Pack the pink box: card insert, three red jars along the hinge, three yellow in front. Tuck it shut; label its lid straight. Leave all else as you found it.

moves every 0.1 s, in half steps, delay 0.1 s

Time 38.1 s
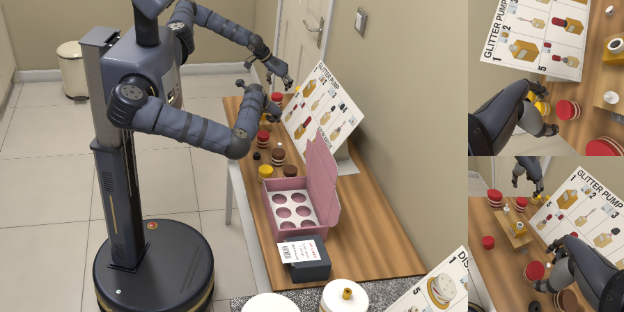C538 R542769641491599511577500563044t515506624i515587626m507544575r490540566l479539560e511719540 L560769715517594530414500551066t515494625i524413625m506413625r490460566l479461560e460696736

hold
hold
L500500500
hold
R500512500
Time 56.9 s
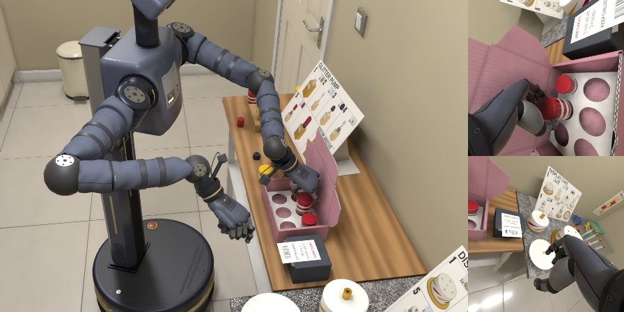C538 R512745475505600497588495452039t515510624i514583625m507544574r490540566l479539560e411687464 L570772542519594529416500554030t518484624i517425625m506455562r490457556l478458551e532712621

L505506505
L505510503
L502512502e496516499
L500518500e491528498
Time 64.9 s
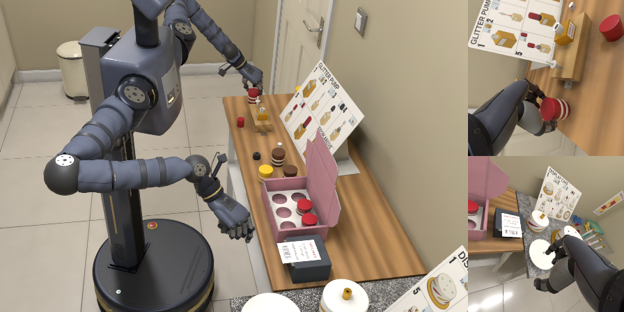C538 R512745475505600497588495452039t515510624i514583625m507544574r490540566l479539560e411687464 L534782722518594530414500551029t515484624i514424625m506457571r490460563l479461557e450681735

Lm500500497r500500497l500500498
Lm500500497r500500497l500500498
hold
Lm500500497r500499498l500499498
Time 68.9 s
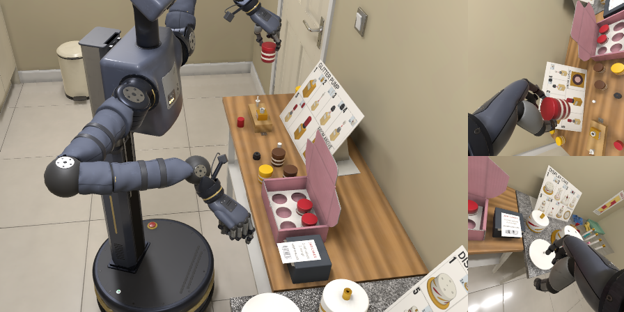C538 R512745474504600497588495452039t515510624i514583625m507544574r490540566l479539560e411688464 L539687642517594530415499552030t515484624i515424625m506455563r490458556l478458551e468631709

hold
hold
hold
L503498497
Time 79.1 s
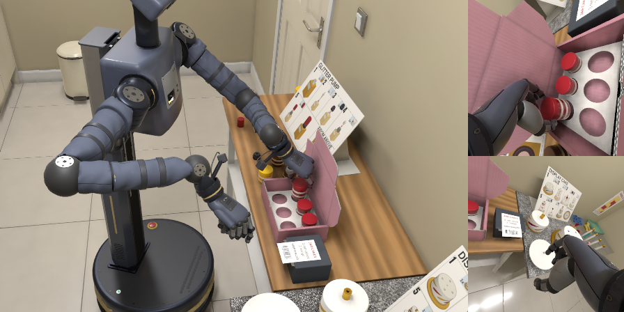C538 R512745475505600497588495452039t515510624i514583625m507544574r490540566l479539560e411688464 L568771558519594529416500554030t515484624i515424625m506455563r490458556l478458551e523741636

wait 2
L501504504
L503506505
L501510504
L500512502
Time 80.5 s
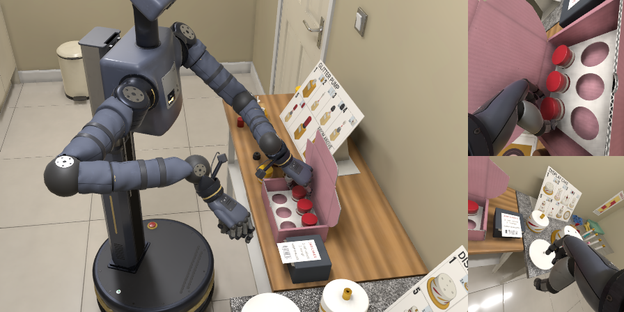C538 R512745475505600497588495452039t515510624i514583625m507544574r490540566l479539560e411688464 L568780559519594528416500554030t515484624i515424625m506455563r490458556l478458551e521744637

Lt502475494i503524494
Lt500491499i501508499
Lt500501500i500499500
Lt500502500i500498500
Lt500503500i500497500
Lt500504500i500497500
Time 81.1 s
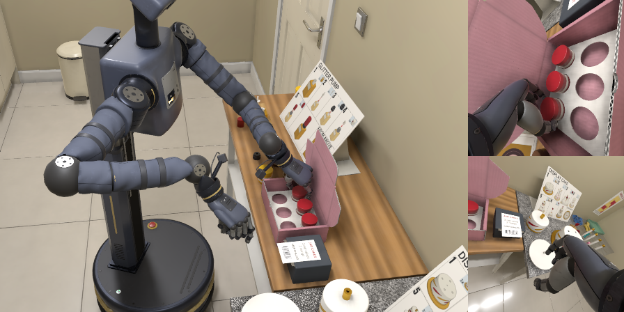C538 R512745475505600497588495452039t515510624i514583625m507544574r490540566l479539560e411688464 L568780559519594528416500554034t515486625i515421625m506455563r490458556l478458551e521744637

Lt500505500i500495500m500501505r500500503l500501504
Lt500503500i500497500m500500506r500501504l500501503
Lt500501500m500500506r500500505l501502505
Lm500500505r500500504l500500503
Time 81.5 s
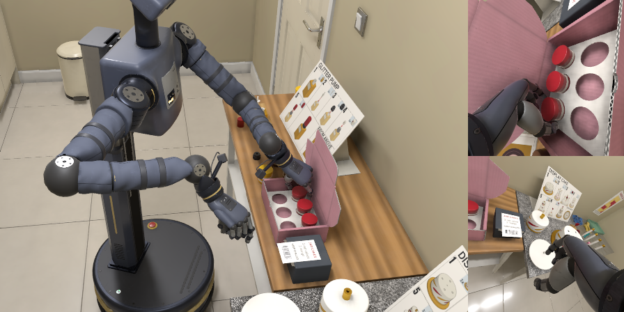C538 R512745475505600497588495452039t515510624i514583625m507544574r490540566l479539560e411688464 L568780559519594528416501554040t515491625i515417625m506456567r490458559l478459553e521744637

L500496502t500499500m500501505r500500503l500500503e506492501
L500480502r500500502l500500502
L498462502t500503500i500496500r500500502
L488458511498500502500l500500501
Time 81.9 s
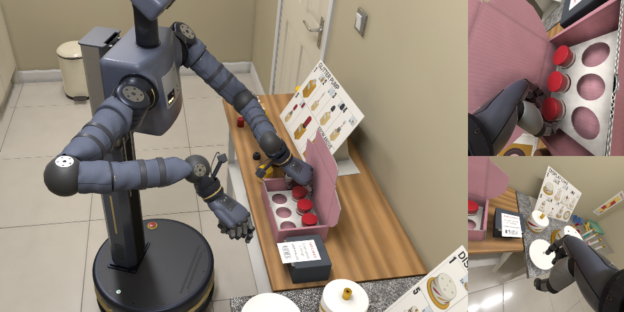C538 R512745475505600497588495452039t515510624i514583625m507544574r490540566l479539560e411688464 L568779559519594528416501554039t515490625i515417625m506456573r490458563l478460557e521743637

L479462523495500503500r500501501l500500501
L463468543490502508500r500501501
L448472561483502514500
L441478573477504517500r500501501
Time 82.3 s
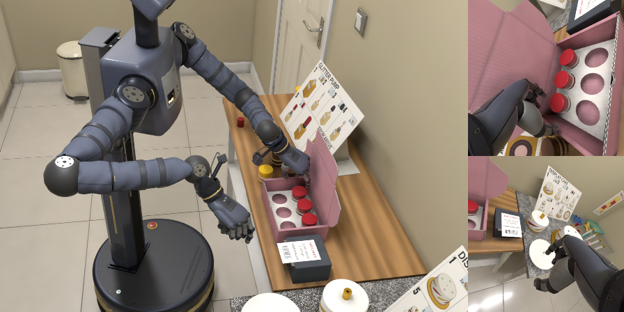C538 R512745475505600497588495452039t515510624i514583625m507544574r490540566l479539560e411688464 L564770563516596524416501555044t515493625i515413625m506456574r490459565l478460558e522743643

L437484576473504518500l501501501
L437492576475504518500e468526602
L440500571477504517500
L452506558485502514500
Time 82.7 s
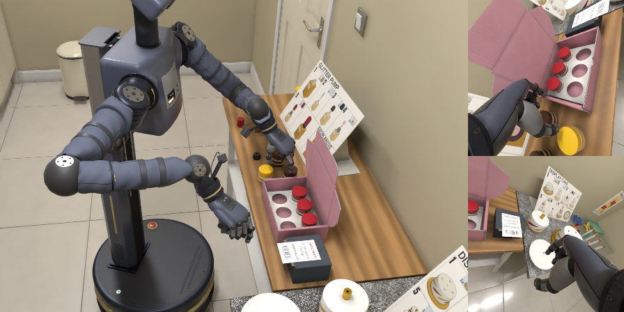C538 R512745475505600497588495452039t515510624i514583625m507544574r490540566l479539560e411688464 L550767578505600506418501557044t515494625i515413625m506456574r490460566l479461559e516750663

L465510543490502510500
L483508522
L494504508
hold
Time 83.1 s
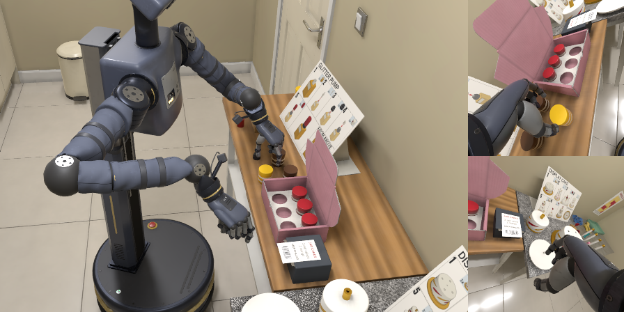C538 R512745475505600497588495452039t515510624i514583625m507544574r490540566l479539560e411688464 L542768587498600497419501558044t515494625i515413625m506456574r490460566l479461559e510752676

hold
hold
hold
L500522502
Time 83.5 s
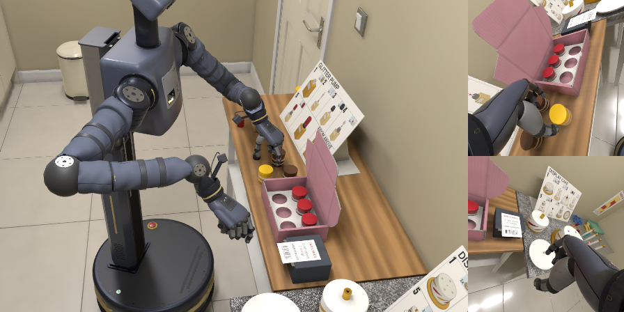C538 R512745475505600497588495452039t515510624i514583625m507544574r490540566l479539560e411688464 L542768587498600497419500558044t515494625i515413625m506456574r490460566l479461559e510752676

L500542500
L500548500
L500540500
L498536500
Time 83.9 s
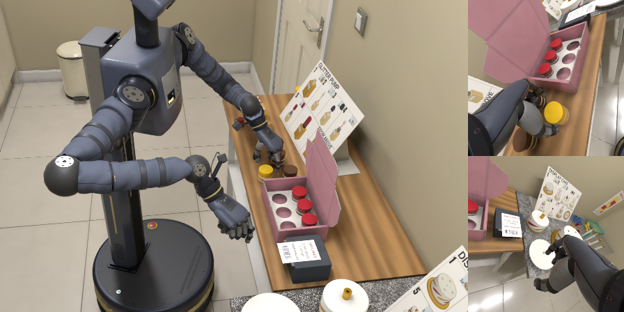C538 R512745475505600497588495452039t515510624i514583625m507544574r490540566l479539560e411688464 L542776587498600497419500558044t515494625i515413625m506456574r490460566l479461559e507754677

L500530500
L500518502
hold
hold
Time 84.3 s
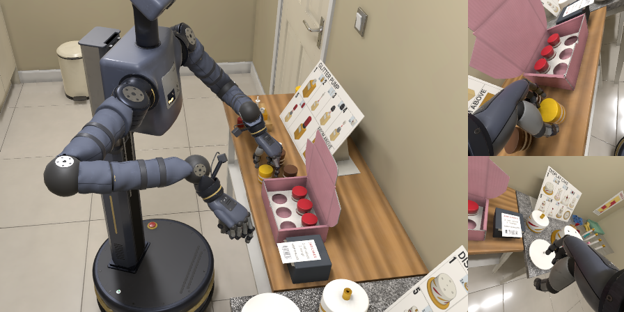C538 R512745475505600497588495452039t515510624i514583625m507544574r490540566l479539560e411688464 L542781587498600497419500558044t515494625i515413625m506456574r490460566l479461559e504756678

L500500500t500497500i500504500
Lt500489500i500512500
Lt500489500i500512500
Lt500490500i500512500
Lt500497499i501505499
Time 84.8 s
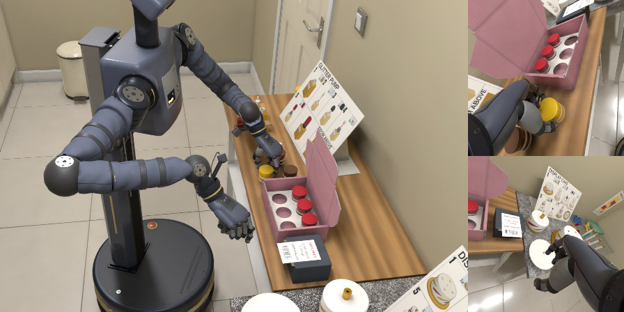C538 R512745475505600497588495452039t515510624i514583625m507544574r490540566l479539560e411688464 L542782587498600497419500558032t515486625i515422626m506456574r490460566l479461559e504756679

Lt501485498i502517497m500500498r500500498l500499498
Lt502472494i504527493m500500497r500500497l501500497
Lt503469493i504528492m500500497r500500497l501500497
Lt503466491i504531490m500500497r500500497l501500498
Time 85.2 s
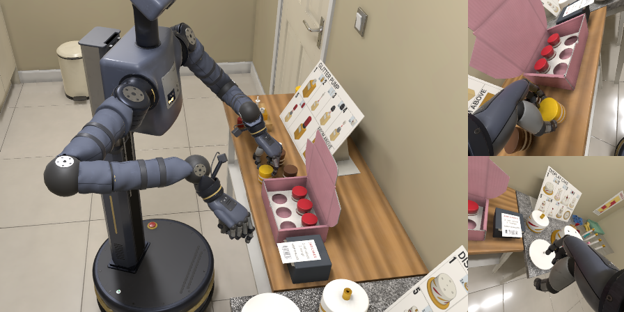C538 R512745475505600497588495452039t515510624i514583625m507544574r490540566l479539560e411688464 L542782587498600497419500558030t515485624i516425625m506456571r490460564l479461557e504756679

Li503532490m500500497r500500497l500500498
Lm500500497r500500497l500500498
Lm500500497r500500497l500500498
hold
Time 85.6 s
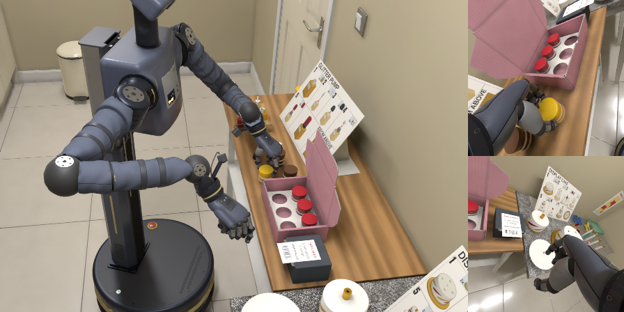C538 R512745475505600497588495452039t515510624i514583625m507544574r490540566l479539560e411688464 L542782587498600497419500558029t515485624i514425625m507456568r490460560l479461554e504756679

L500496500m500500497r500499498l500499498
L500480500
L500460500
L502442498m500499498r499499498l500499499
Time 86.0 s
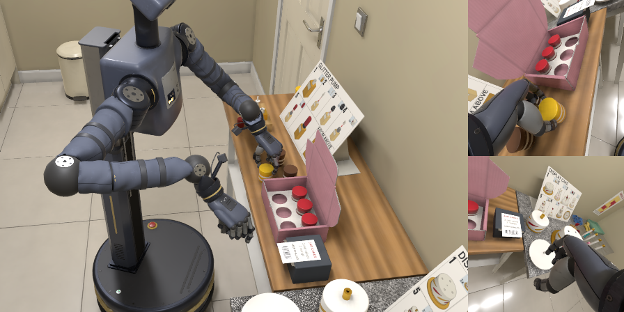C538 R512745475505600497588495452039t515510624i514583625m507544574r490540566l479539560e411688464 L542779587498600497419500558029t515485624i514425625m507456564r490459558l479460552e505755678

L503430493
L513418477e546474459
L521418456r500498499l500499499e555470436
L528434432
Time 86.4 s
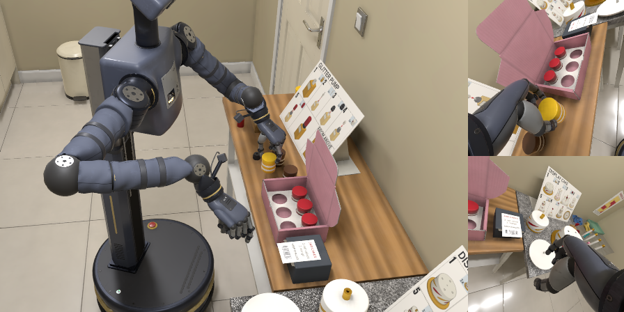C538 R512745475505600497588495452039t515510624i514583625m507544574r490540566l479539560e411688464 L544761582498600497419501558030t515485624i514425625m507455563r490458556l478458551e515750669

L530454413500502500500
L531476401
L528496395
L524510396
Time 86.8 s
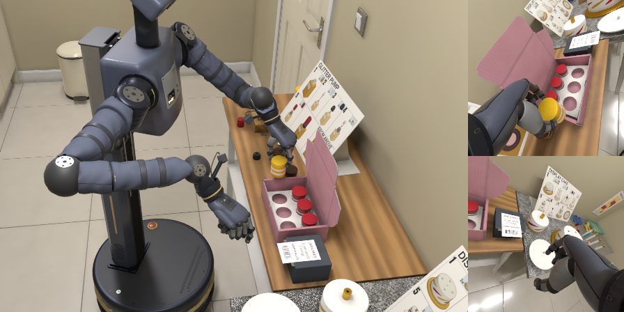C538 R512745475505600497588495452039t515510624i514583625m507544574r490540566l479539560e411688464 L550755565498600497419500559030t515485624i514425625m507455563r490457556l478458551e521746654

L520520397
L518528398e498478420
L516534398498502498500e509460430
L514540400e517446439
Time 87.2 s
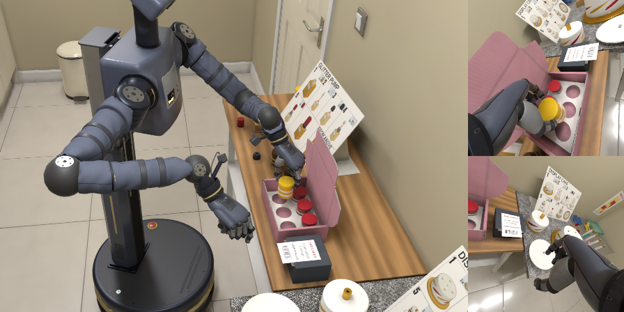C538 R512745475505600497588495452039t515510624i514583625m507544574r490540566l479539560e411688464 L555760543498600498419499559030t515485624i514425625m507455563r490457556l478458551e522742635

L512544409e517442439
L509544430e507456449
L506538454e502470465
L503524477e502482481
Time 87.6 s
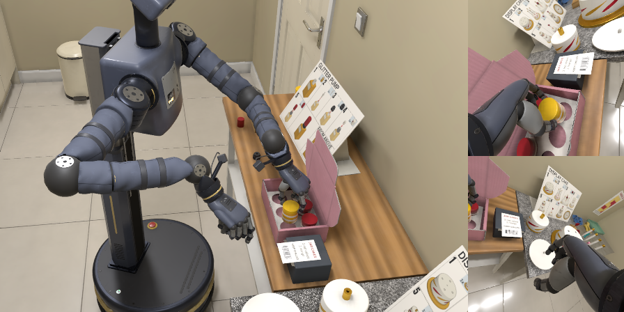C538 R512745475505600497588495452039t515510624i514583625m507544574r490540566l479539560e411688464 L557769525498600498420500560030t515485624i514425625m507455563r490457556l478458551e525730622

L503510493e505488495
hold
L500500502
hold
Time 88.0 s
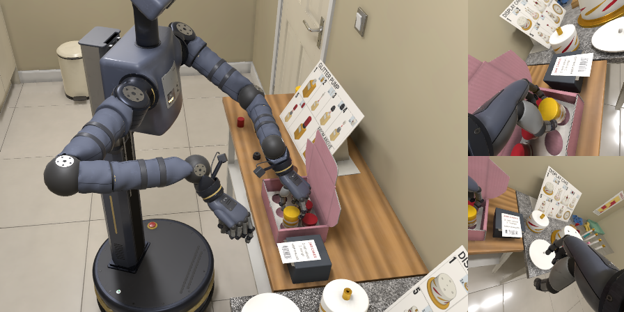C538 R512745475505600497588495452039t515510624i514583625m507544574r490540566l479539560e411688464 L558771524498600497420500560030t515485624i514425625m507455563r490457556l478458551e525727620

hold
L496504501
L495508503t502468491e505496503
L495510503e509490504
L498510502e508490500
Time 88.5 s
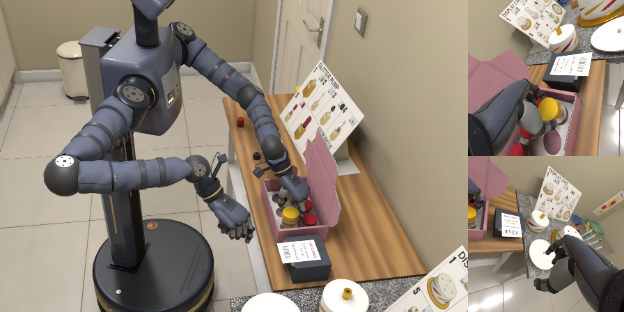C538 R512745475505600497588495452039t515510624i514583625m507544574r490540566l479539560e411688464 L557772524498600497420501560030t515485624i514425625m507455563r490457556l478458551e526727620

L500518500e506490501
L500526500e506488499
L500530502e506488499
L500530502e505490495
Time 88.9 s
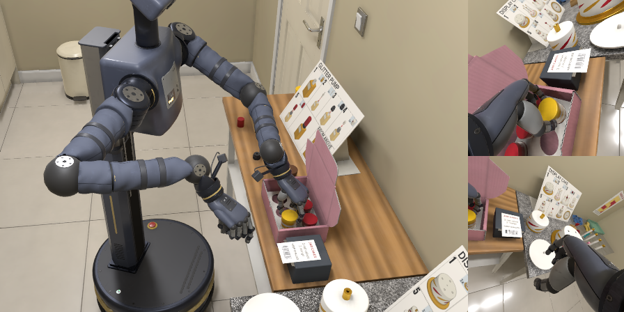C538 R512745475505600497588495452039t515510624i514583625m507544574r490540566l479539560e411688464 L557776524498600497420501560030t515485624i514425625m507455563r490457556l478458551e527725621

L500520500e502494498
L500506500
hold
hold
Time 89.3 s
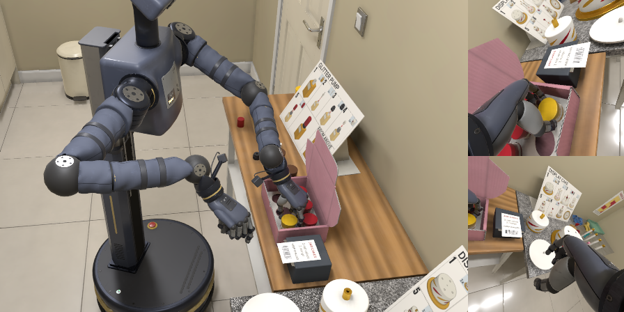C538 R512745475505600497588495452039t515510624i514583625m507544574r490540566l479539560e411688464 L557780524498600496420501560030t515485624i514425625m507455563r490457556l478458551e528724620

Lt500483497i502517497
Lt500499500i500501500
Lt500501500i500499500
Lt500502500i500497500
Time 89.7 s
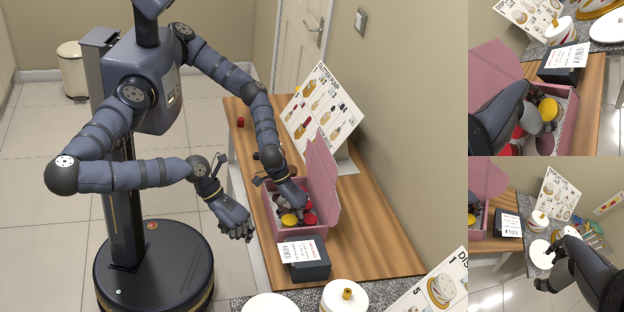C538 R512745475505600497588495452039t515510624i514583625m507544574r490540566l479539560e411688464 L557780524498600496420501560032t515486624i514423625m507455563r490457556l478458551e528724621

Lt500503500i500497500
Lt500506500i500494500m500501503r500501502l500501501
Lt501504500i501495500m500501507r500503503l501503503
Lt500501500i501497500m500502507r500502506l500501504
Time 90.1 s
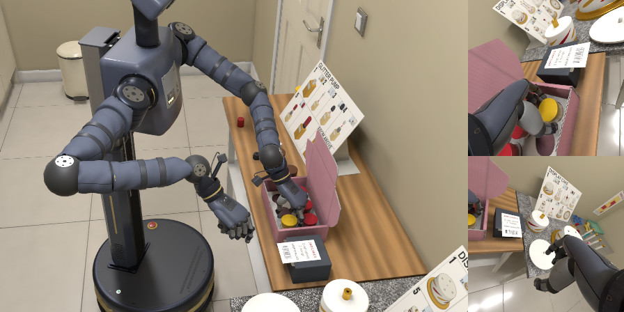C538 R512745475505600497588495452039t515510624i514583625m507544574r490540566l479539560e411688464 L557780524498600496420501560039t515491624i514418625m507456565r490458557l478459551e528724621

L500488500t500499500m500500506r500501504l500501503
L498466500t500498500m500500505l501501505
L497456513t500503500i500496500r500500502
L493464532r500500502l501500504
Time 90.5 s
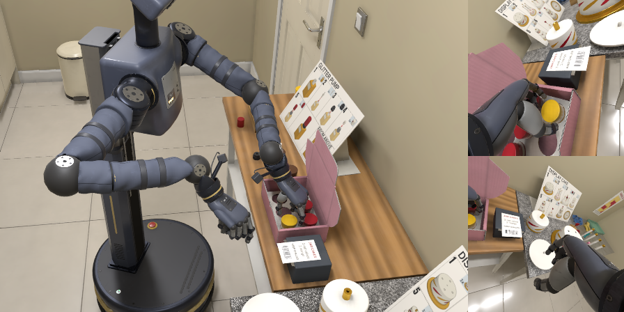C538 R512745475505600497588495452039t515510624i514583625m507544574r490540566l479539560e411688464 L556776524498600496420501560039t515490624i515416625m507457573r490460562l479461557e528722621

L491472559t500503500r500500502l500500502
L486474583r500500502e531494583
L484476600r500500502
L483476606502498502500r500500502
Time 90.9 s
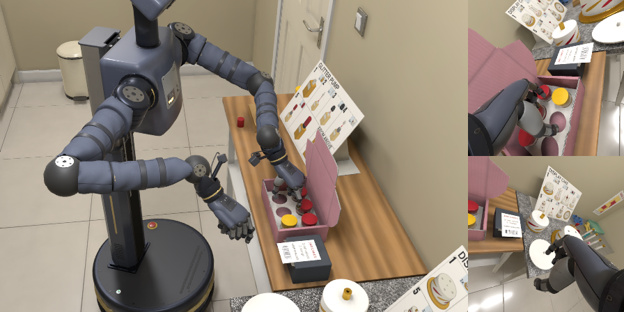C538 R512745475505600497588495452039t515510624i514583625m507544574r490540566l479539560e411688464 L554769538499600496420501560044t515494624i515413625m507457574r490460564l479461559e533721633

L485478608
L487480607e509490605
L488480609500498502500e503486606
L490480609e495486606
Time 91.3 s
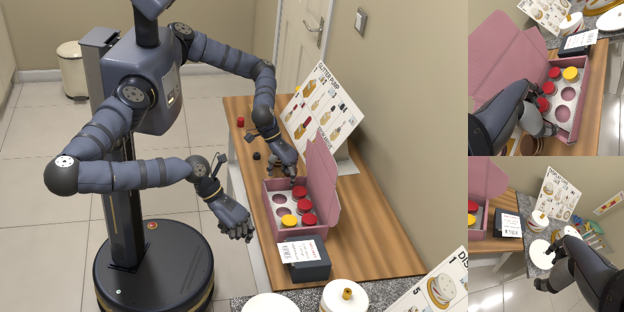C538 R512745475505600497588495452039t515510624i514583625m507544574r490540566l479539560e411688464 L550765560499600497419501559045t515494624i515413625m507457574r490460566l479461559e536720655

L492482608e487486605
L492484610502498502500e479482607
L494484610e471480607
L496484610500498502500e463474607
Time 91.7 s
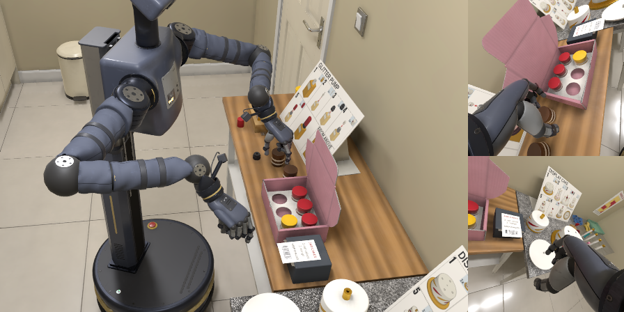C538 R512745475505600497588495452039t515510624i514583625m507544574r490540566l479539560e411688464 L548760587499600497418501557045t515494624i515413625m507457574r490460566l479461559e532716684

L496486610500498502500
L498486609500498500500
L500488609500498500500
L502488608
